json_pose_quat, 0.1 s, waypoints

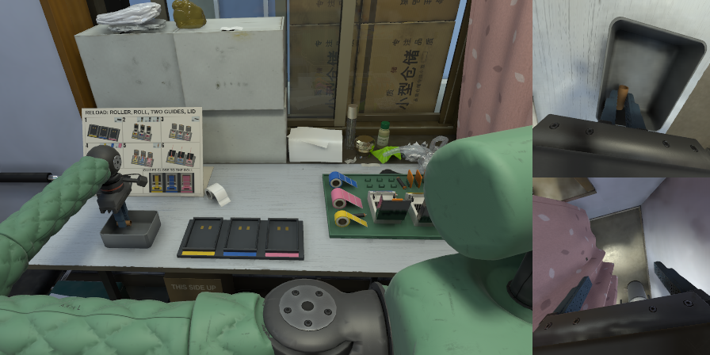R 755 -518 278, 0 0 -100, 0 -100 0, 110. L 569 769 40, 0 0 -100, -100 0 0, 15. Base. Camera -219 263 726, 83 8 -56, 6 -100 -4
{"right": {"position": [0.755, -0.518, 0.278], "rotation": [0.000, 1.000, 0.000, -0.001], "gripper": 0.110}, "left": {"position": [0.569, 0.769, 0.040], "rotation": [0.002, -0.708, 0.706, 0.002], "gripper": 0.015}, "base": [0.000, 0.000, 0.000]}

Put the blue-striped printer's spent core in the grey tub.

{"right": {"position": [0.755, -0.519, 0.278], "rotation": [0.000, 1.000, 0.000, 0.000]}, "left": {"position": [0.569, 0.769, 0.022], "rotation": [-0.001, -0.705, 0.709, 0.002], "gripper": 0.010}}
